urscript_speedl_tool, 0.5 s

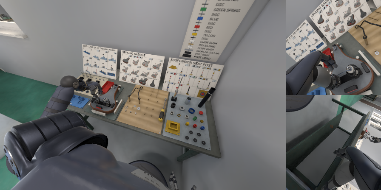R 233 745 -11, 52 30 80, -86 22 47, 96, tips 15 -12 123, 21 106 124, 4 106 125, -13 107 122, -28 104 102. L -314 504 448, 0 100 1, -25 1 -97, 23, tips 15 -28 125, 24 -66 126, 6 -66 126, -10 -41 65, -21 -38 59. Head 32 49. Camera 1447, 0 75 66, 100 0 0

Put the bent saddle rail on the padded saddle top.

speedl(in_tool([0.000, 0.000, 0.000, 0.00, 0.00, 0.00]), a=5) # right
rq_move(0) # right
set_thumb([0.000, 0.000, 0.000]) # right
set_index([0.000, 0.000, 0.000]) # right
set_middle([0.000, 0.000, 0.000]) # right
set_ring([0.000, 0.000, 0.000]) # right
set_little([0.000, 0.000, 0.000]) # right
speedl(in_tool([0.118, -0.133, -0.005, -0.01, 0.00, 0.84]), a=5) # left
rq_move(96) # left
set_thumb([0.000, 0.020, -0.002]) # left
set_index([0.000, -0.018, 0.000]) # left
set_middle([0.000, -0.019, 0.000]) # left
set_ring([0.001, 0.002, 0.001]) # left
set_little([0.000, 0.000, 0.000]) # left
set_head([0.00, 0.00])
